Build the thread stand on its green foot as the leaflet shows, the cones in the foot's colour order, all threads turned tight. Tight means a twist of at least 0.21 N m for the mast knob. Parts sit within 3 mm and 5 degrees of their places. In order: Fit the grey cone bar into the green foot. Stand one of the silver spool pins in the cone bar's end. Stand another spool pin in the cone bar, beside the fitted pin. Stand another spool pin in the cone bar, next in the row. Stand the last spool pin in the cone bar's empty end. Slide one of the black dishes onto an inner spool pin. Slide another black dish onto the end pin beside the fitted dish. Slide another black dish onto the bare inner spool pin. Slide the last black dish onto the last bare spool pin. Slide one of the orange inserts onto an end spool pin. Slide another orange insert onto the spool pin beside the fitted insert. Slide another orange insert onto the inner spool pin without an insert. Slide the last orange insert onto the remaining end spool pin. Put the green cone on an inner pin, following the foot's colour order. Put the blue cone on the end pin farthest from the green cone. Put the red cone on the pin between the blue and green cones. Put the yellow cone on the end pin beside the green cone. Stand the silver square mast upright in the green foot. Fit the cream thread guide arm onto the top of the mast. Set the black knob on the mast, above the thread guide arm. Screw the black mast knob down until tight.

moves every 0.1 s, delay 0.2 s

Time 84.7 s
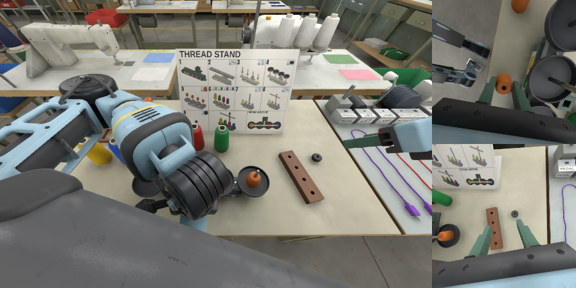C553 R583570304485586549596501527053e636546218 L484601269482598500499499600033e433549317 E517553

L521465528e505475498
L522469530e506479498
Re500501500 L524473531e507473496
L520482526e506478497
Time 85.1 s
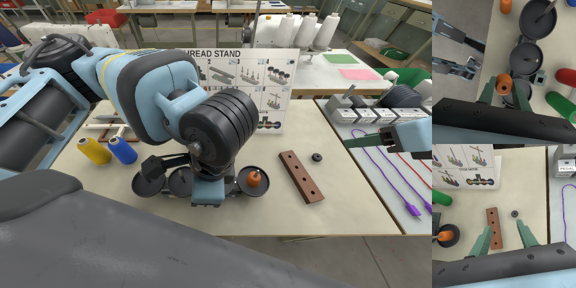C553 R583569304485586549596501527053e636546218 L491583279481598499499501600033e434533317 E517553

L512495516e504493499
L505504507e503501500
hold
hold
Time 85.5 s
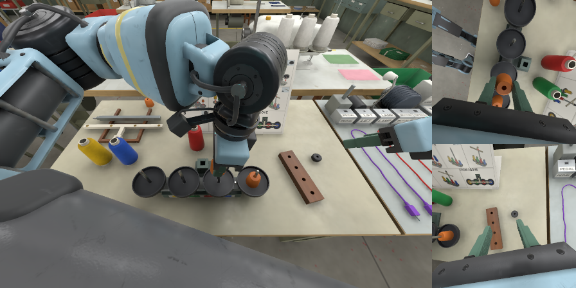C553 R583570304485586549596501527053e635546218 L499576290481598499499501600033e437525317 E517553

L500500500
hold
L500501500
L500504500
L500507500
